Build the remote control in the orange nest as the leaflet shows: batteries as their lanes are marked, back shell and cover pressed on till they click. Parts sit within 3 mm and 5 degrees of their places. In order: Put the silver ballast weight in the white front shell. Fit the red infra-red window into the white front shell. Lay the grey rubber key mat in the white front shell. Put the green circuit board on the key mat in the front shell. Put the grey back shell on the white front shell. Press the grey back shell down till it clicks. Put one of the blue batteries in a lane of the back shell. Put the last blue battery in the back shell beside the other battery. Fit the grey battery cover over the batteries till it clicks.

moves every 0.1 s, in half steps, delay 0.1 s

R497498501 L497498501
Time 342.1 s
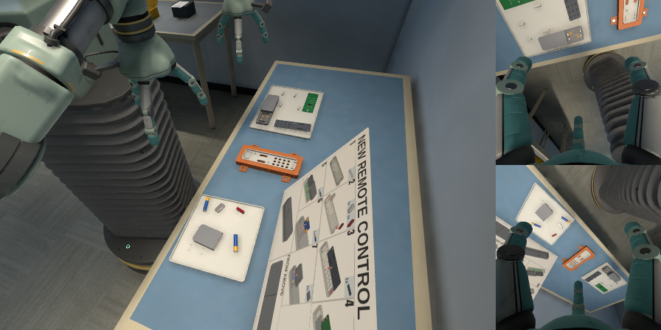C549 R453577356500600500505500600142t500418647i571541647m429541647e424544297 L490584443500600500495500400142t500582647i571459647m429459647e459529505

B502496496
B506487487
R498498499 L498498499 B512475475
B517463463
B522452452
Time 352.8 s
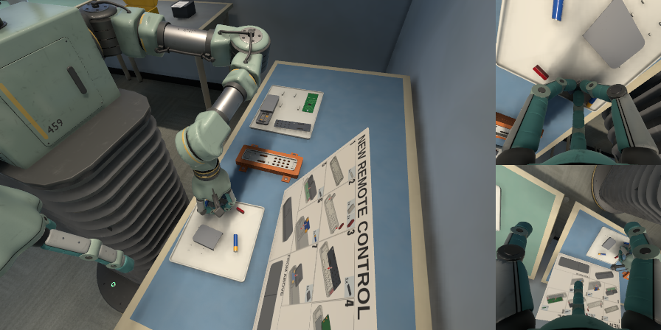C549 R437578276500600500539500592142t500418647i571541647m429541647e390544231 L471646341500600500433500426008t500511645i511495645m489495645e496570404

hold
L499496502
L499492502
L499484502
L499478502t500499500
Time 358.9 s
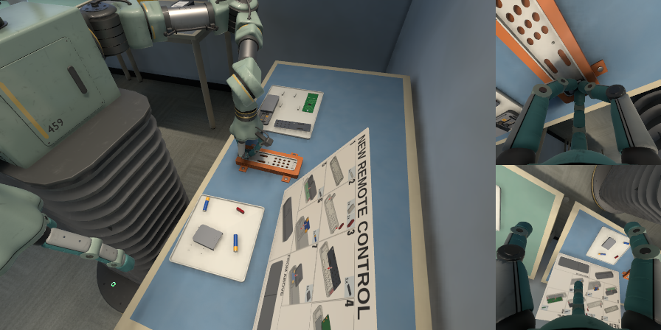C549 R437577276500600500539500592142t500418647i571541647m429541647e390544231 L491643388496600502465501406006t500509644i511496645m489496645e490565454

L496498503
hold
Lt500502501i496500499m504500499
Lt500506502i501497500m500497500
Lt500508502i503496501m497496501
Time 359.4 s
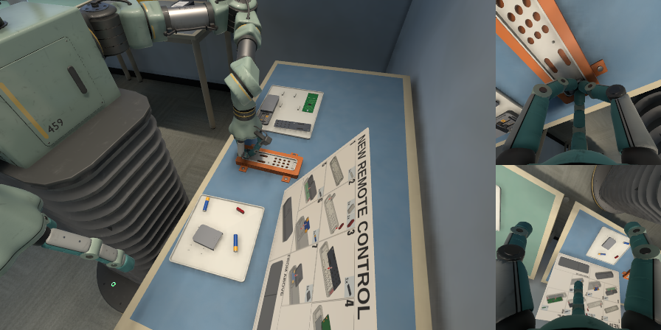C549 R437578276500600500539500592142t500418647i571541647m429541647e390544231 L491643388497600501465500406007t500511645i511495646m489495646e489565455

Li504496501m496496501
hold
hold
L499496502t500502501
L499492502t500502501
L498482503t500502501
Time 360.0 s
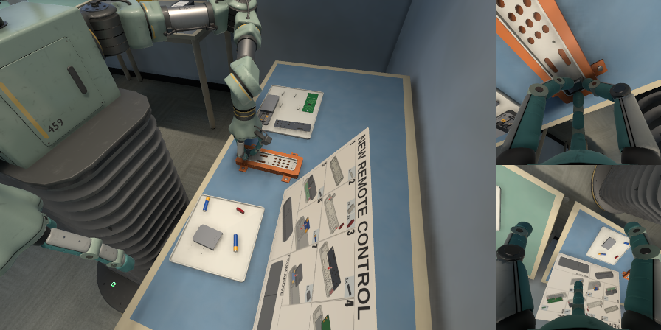C549 R437578276500600500539500592142t500418647i571541647m429541647e390544231 L491642388497600501465500406018t500517646i515492646m486492646e489565455

L496474503t500500501
L492466507t500499500
L487464511
L483466518
L485472519
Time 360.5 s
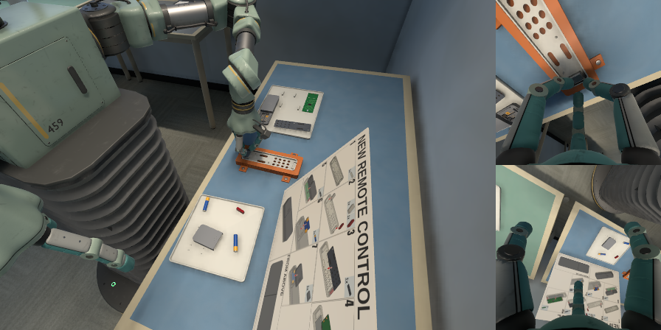C549 R437578276500600500539500592142t500418647i571541647m429541647e390544231 L489637389497600501465500406018t500517647i515492647m485492646e488561458

L488482514
hold
hold
hold
hold
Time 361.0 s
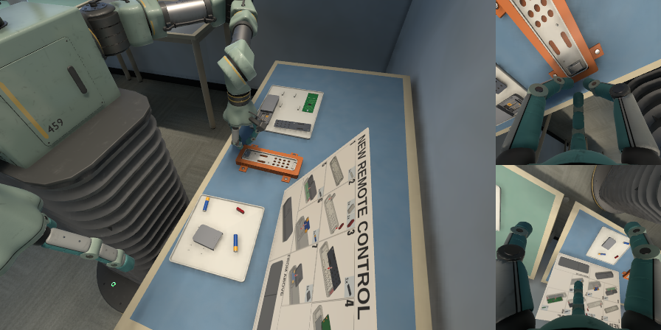C549 R437578276500600500539500592142t500418647i571541647m429541647e390544231 L488634391497600501465500406018t500517647i515492647m485492646e487560460

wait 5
Lt500503501i502498501m497498501
Lt500519505i516491505m484491505
Lt500542506i536479506m464479506
Lt500555500i548472500m452473500
Lt500542495i541477495m459477495
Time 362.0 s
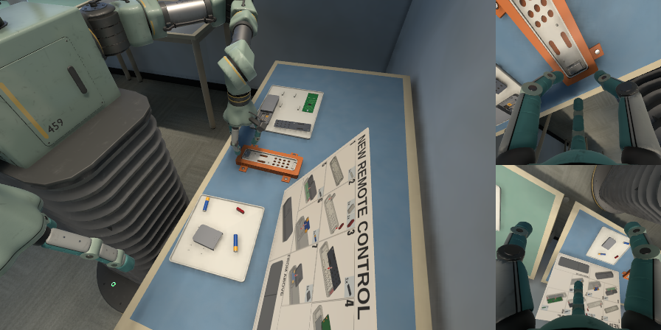C549 R437578276500600500539500592142t500418647i571541647m429541647e390544231 L488634391497600501465500406095t500557653i547473653m453473653e487560460

Lt500526493
Li510494496m490494496
hold
hold
Lt500499500
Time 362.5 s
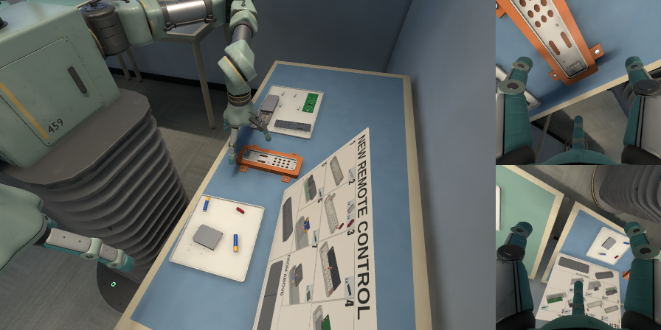C549 R437578276500600500539500592142t500418647i571541647m429541647e390544231 L488634391497600501465500406142t500583646i571459647m429459647e487560460

Lt500486501i493504500m507504500
L499496497i490506500m510506500
L498494495t500489499i491505499m509505499
L499492490500498500500t500494499i492505499m509505499
L497492489500496500500t500495500i491505500m509505500
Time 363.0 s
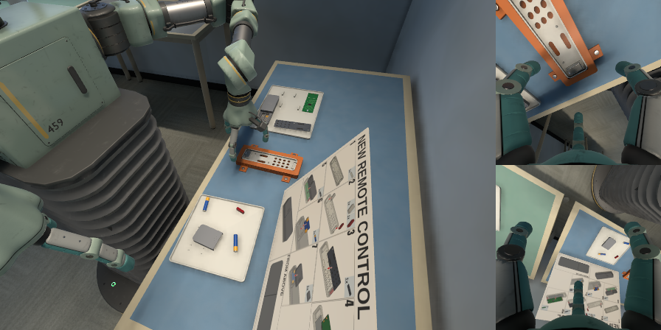C549 R437578276500600500539500592142t500418647i571541647m429541647e390544231 L488633390497600501465500406120t500567647i559466647m441466647e488560459

L497490485501494498500t500495500i490506500m510506500
L496490482501492498500t500495500i490506500m511506500
L495490476500490500500t500493500i490506500m510506500
L496490475500490500500t500493500i490506500m510506500
L495490472500488500500t500492500i490506498m511506497
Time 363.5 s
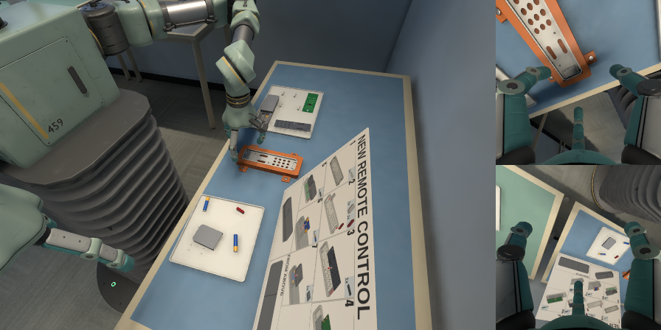C549 R437578276500600500539500592142t500418647i571541647m429541647e390544231 L487632386498600501471501404090t500558647i544475647m456475647e490560454

L495490468498486499500t500492500i490506494m510506493
L495492465498484499500t500491500i490506490m511506489
L495492460498484499500t500492500i489506488m511506489
L493494459500482500500t500488494i490506492m510505493
L492496457500482500500t500488490i490505496m509505497
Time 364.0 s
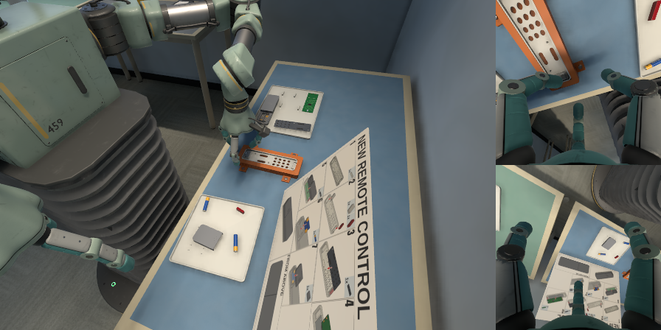C549 R437578276500600500539500592142t500418647i571541647m429541647e390544231 L487630377498600501483500401054t500544645i527485634m474485634e493560446

L492498457500480500500t500488488i491505499
L494498458499480497500t500489491i495503499m505503499
L494498458499480497500t500491495i495503499m505503499
L493500459500482500500t500493499i497502500m504502500
L494502458500482500500t500495500
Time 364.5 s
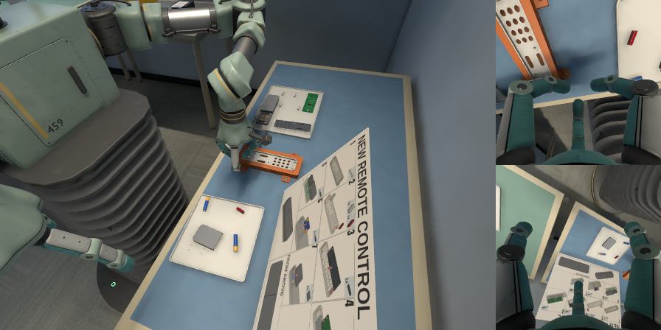C549 R437578276500600500539500592142t500418647i571541647m429541647e390544231 L485630367499600500499500400029t500526633i518490632m482490632e496562436

L494504458500482500500t500496500
L496504459499480497500t500497499i499500499m501501499
L495506460498480499500t500496499i496502498m503502498
L495506460498480499500t500499500i499501500m501501500
L493508459500482500500t500498499i497502499m503502499
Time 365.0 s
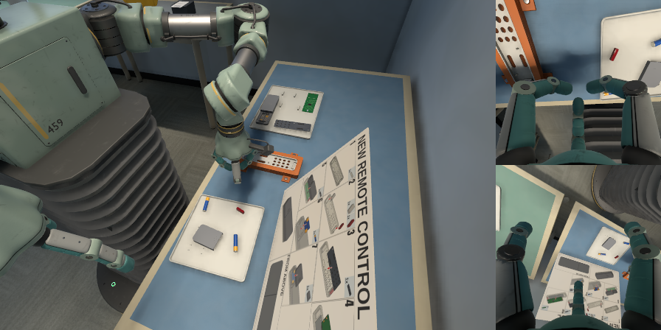C549 R437578276500600500539500592142t500418647i571541647m429541647e390544231 L484632357499600500514500401021t500521632i515491632m485491632e497565426

L493508459501482498500t500498500i502499501m498499501
L493510459499482497500
L495510460498482499500t500499501
L495510465498484499500
L495510468500486500500
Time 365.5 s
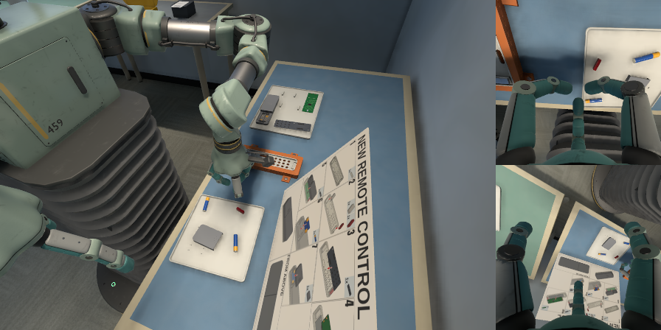C549 R437578276500600500539500592142t500418647i571541647m429541647e390544231 L483635348499600500528500404022t500519633i516491632m483490632e497569416

L495510472500488500500
L496508475500488500500
L497508477498490499500
L497508480499492497500
L497506485499494497500
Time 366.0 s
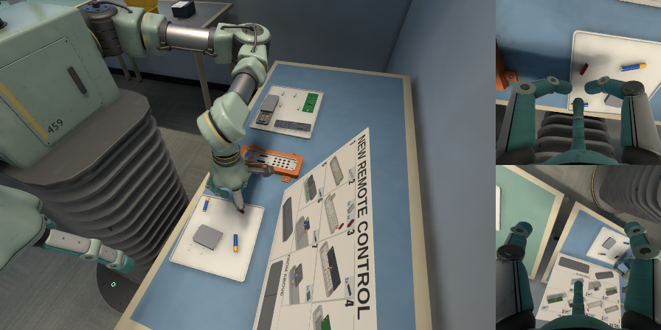C549 R437578276500600500539500592142t500418647i571541647m429541647e390544231 L483637341500600500537500407022t500519633i516491632m483490632e497571410

L498504487500496500500
L498504492500496500500
L497502494
hold
hold
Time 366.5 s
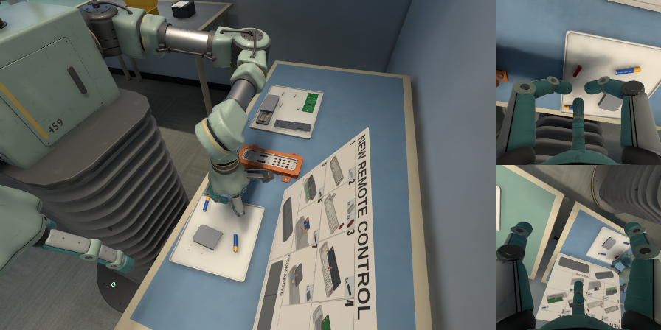C549 R437578276500600500539500592142t500418647i571541647m429541647e390544231 L482638339500600500539500408022t500519633i516491632m483490632e496572407

L499498502
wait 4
L500498504
hold
hold
L498498503
hold
hold
hold
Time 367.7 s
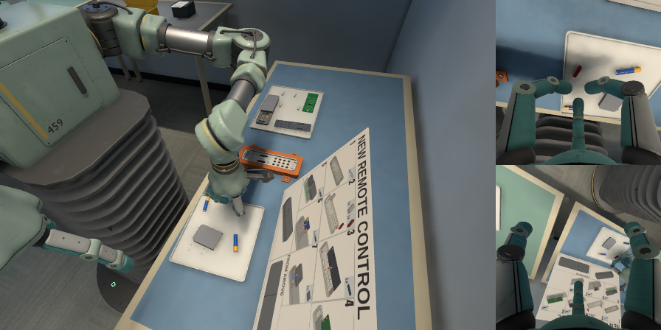C549 R437578276500600500539500592142t500418647i571541647m429541647e390544231 L482639339500600500539500408022t500519633i516491632m483490632e496572407

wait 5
L506510501
L512520500500502500500
L514530499
L513530498
L509528500500502500500
L503524502
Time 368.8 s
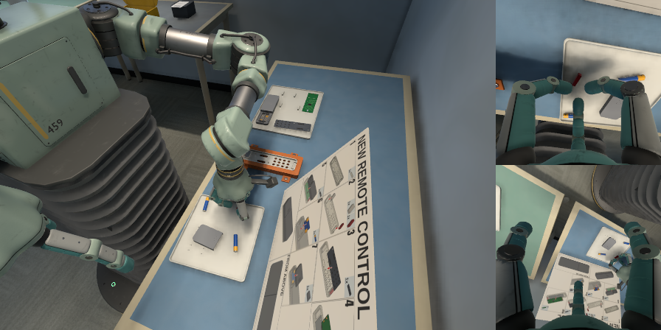C549 R437578276500600500539500592142t500418647i571541647m429541647e390544231 L485644338500600500538500408022t500519633i516491632m483490632e496576407

L501520503
L499516502
L499512502
L499506502
hold
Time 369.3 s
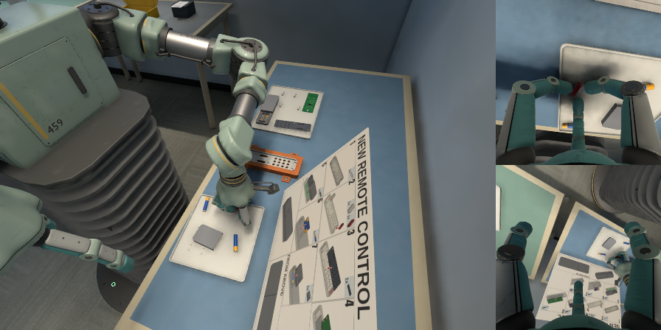C549 R437578276500600500539500592142t500418647i571541647m429541647e390544231 L485649338500600501538500407022t500519633i516491632m483490632e495578407

hold
Lt500495500i497502500m503502500
Li496502500m504502500
Lt500495500i496502500m504502500
Lt500496500i496502500m504502500
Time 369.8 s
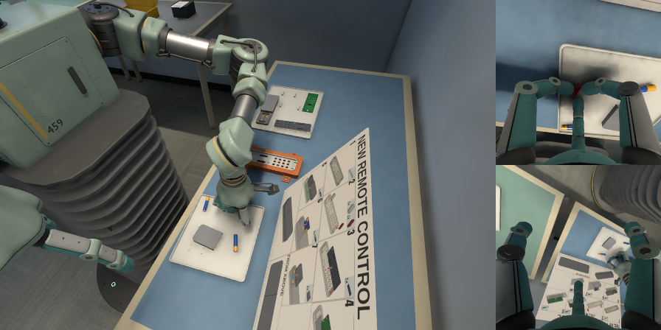C549 R437578276500600500539500592142t500418647i571541647m429541647e390544231 L485649338500600500538500407014t500514633i513492633m487492633e495578407

Lt500500499i499500500m501501500
Lt500499498i497502498m503502498
Lt500499498i497502497
Lt500498499i496502498m503502498
hold
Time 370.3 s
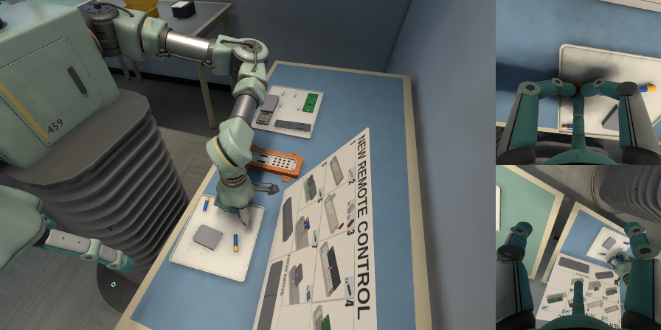C549 R437578276500600500539500592142t500418647i571541647m429541647e390544231 L485649338500600500538500407010t500512631i511494632m489494632e495578407

L498494503
L498490503m502500499
L499484502i497502498
L499478502t500498500
L499472502
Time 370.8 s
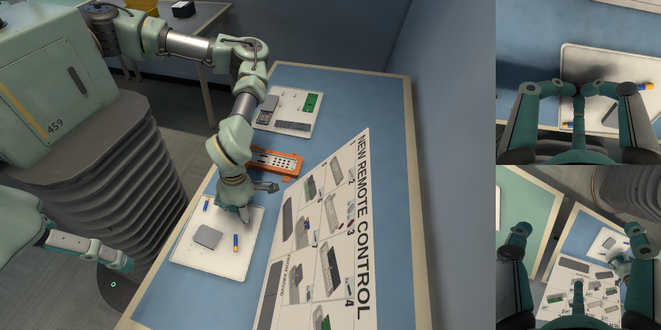C549 R437578276500600500539500592142t500418647i571541647m429541647e390544231 L485647338500600500538500407008t500512632i511493632m489495631e495577407

L499468502m502500499
L499466502
L499466502t500499499
L498472503
L499478502
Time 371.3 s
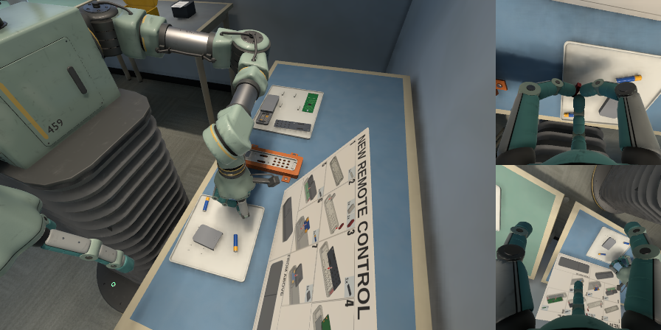C549 R437578276500600500539500592142t500418647i571541647m429541647e390544231 L485640338500600500538500407008t500511632i511493632m490496631e496572407

L499486502
hold
hold
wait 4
L509488512500488500500
L521478523498474499500
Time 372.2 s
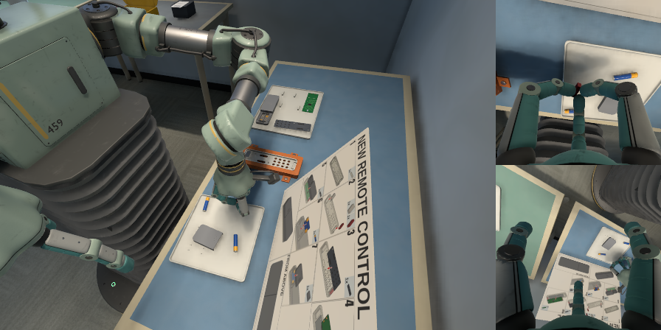C549 R437578276500600500539500592142t500418647i571541647m429541647e390544231 L486638338500600501539501408008t500511632i511493632m490496631e496571407

L541468541498450499500
L555468554500432500500e502502554
L564472561500418500500
L566482562500414500500
L564490561500412500500
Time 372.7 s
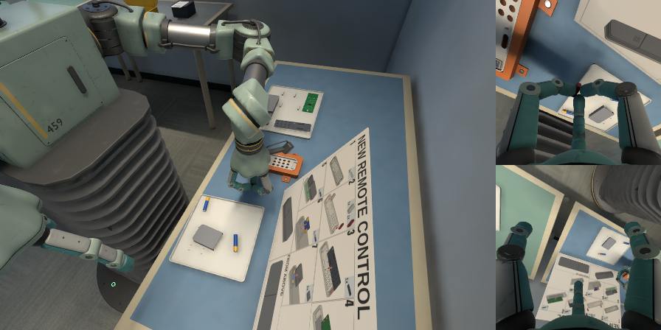C549 R437578276500600500539500592142t500418647i571541647m429541647e390544231 L498632350500600500580500440008t500511632i511493632m490496631e497571420

L564496561500410500500
L564504561500410500500
L564510561500410500500
L564516561501412498500
L563522563501412498500
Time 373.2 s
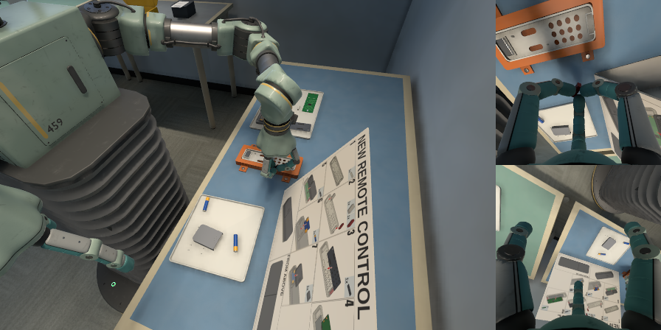C549 R437578276500600500539500592142t500418647i571541647m429541647e390544231 L514634363500600500600500508008t500511632i511493632m490496631e495575431

L564530561501414498500
L562536560500418500500
L549534548500436500500
L535526536501456498500
L519514520499478497500
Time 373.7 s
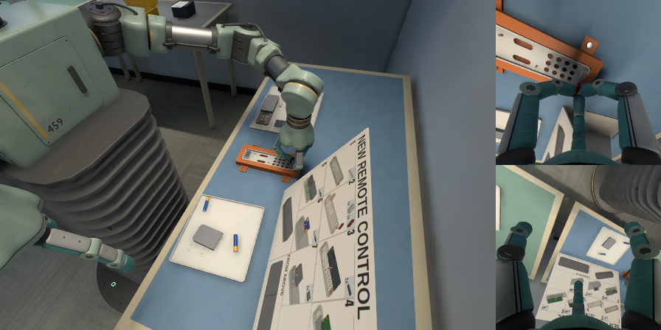C549 R437578276500600500539500592142t500418647i571541647m429541647e390544231 L527642375500600500579500561008t500511632i511493632m490496631e493581437

L507506508
L499500502500498500500
hold
L498496499500500500500
hold
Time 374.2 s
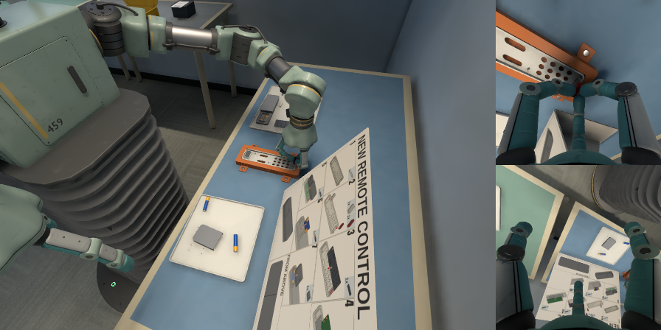C549 R437578276500600500539500592142t500418647i571541647m429541647e390544231 L528643376500600500576500565008t500511632i511493632m490496631e492581437

hold
hold
L498496499
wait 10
L496498503
hold
hold
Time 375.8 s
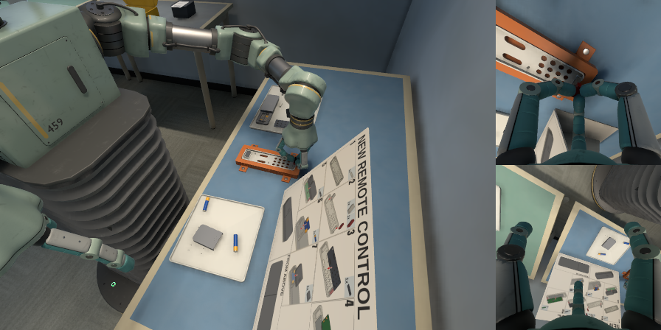C549 R437578276500600500539500592142t500418647i571541647m429541647e390544231 L528643376500600500576500565008t500511632i511493632m490496631e492581437

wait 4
L497502501500502500500
L497506501500504500500
L497510501
L500510500
L499508502
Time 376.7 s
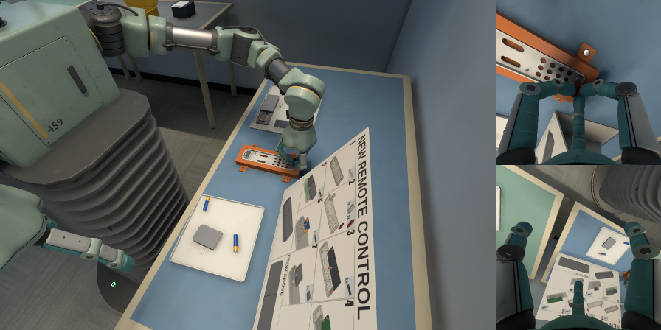C549 R437578276500600500539500592142t500418647i571541647m429541647e390544231 L528644376500600500577500563008t500511632i511493632m490496631e492582437

L499506502
L499504502
L499504502
hold
L500502500
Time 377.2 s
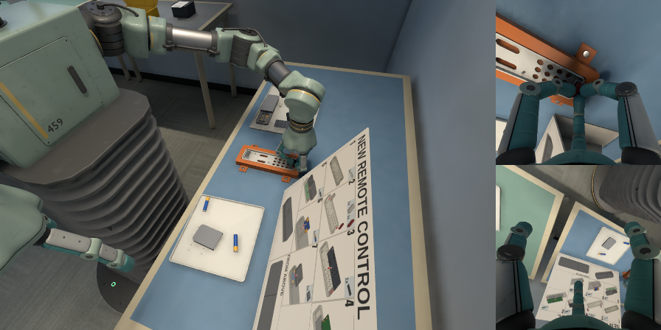C549 R437578276500600500539500592142t500418647i571541647m429541647e390544231 L528646376500600500577500563008t500511632i511493632m490496631e492583437

hold
L497500501
hold
hold
Lt500501500i498501499m500499501
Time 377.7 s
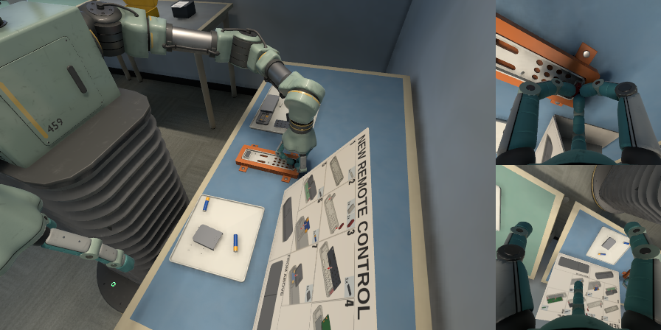C549 R437578276500600500539500592142t500418647i571541647m429541647e390544231 L528646376500600500577500563008t500511631i511493632m490496631e492583437

Lt500504501i501499500m497497502
Lt500506501i504498500m495496502
Lm495496501
Lt500503501
hold
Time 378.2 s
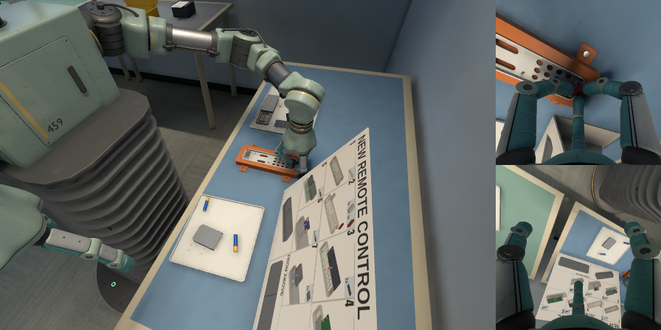C549 R437578276500600500539500592142t500418647i571541647m429541647e390544231 L528647376500600500577500563019t500517633i515491632m485491632e492583437

L499494502
L499488502
L498480499
L499474497
L500466491
L502462485
